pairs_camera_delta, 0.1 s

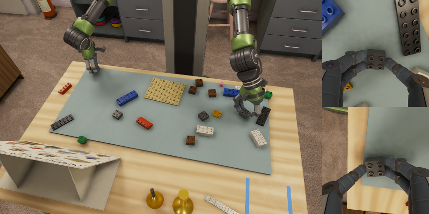R -327 -198 1158, 7 60 80, 2 80 -60, 29, tips 0 -24 146, 12 23 147, -12 23 147. L 339 17 937, 7 60 79, 57 63 -53, 28, tips 0 24 146, 12 -22 147, -12 -22 147. Base. Camera 816, -6 -60 -80

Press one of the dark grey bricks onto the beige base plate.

R: position x=+0 y=-10 z=-13 grip=-16 thumb thumb_x=+0 thumb_y=+7 thumb_z=-2 index index_x=+0 index_y=-4 index_z=+0 middle middle_x=+0 middle_y=-4 middle_z=+0 | L: position x=-2 y=-15 z=-19 rotation rx=+0.1 ry=+0.1 rz=+0.0 grip=-18 thumb thumb_x=+0 thumb_y=-31 thumb_z=-16 index index_x=+0 index_y=+23 index_z=-10 middle middle_x=+0 middle_y=+23 middle_z=-10 | base forward=+0 left=+0 turn_left=+0.0
